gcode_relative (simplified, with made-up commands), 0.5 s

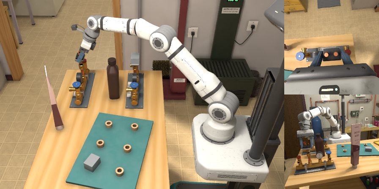R 770 -323 193, 47 2 -88, 4 -100 0, 58. Base. Camera 371 989 1035, 4 -77 -64, -100 -6 0

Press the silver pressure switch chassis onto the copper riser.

G91 G1 X-0.7 Y0.9 Z-26.9 A0.2 B-0.1 C0.0 S47.9
